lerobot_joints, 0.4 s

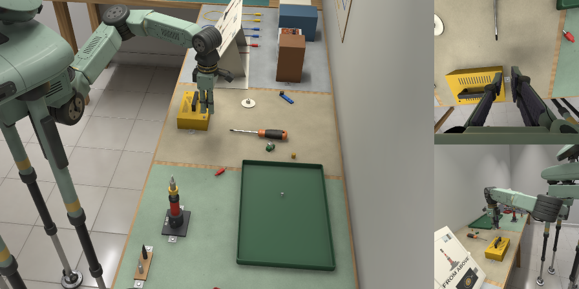R joints -20 107 79 106 70 95 -27, 599 -272 123, 0 -1 -100, -88 -48 0, 18. Torso joints 611. Base. Camera -290 -1069 1038, 56 48 -67, 65 -76 0
{"j1.pos": -20.3, "j2.pos": 107.4, "j3.pos": 78.7, "j4.pos": 106.4, "j5.pos": 70.1, "j6.pos": 95.1, "j7.pos": -27.2, "grip.pos": 15, "t1.pos": 610.6, "forward.pos": 0.0, "left.pos": 0.0, "turn_left.pos": 0.0}

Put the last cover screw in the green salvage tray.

{"j1.pos": -25.8, "j2.pos": 106.0, "j3.pos": 78.8, "j4.pos": 109.6, "j5.pos": 70.9, "j6.pos": 94.9, "j7.pos": -24.7, "grip.pos": 15, "t1.pos": 610.6, "forward.pos": 0.0, "left.pos": 0.1, "turn_left.pos": 0.0}
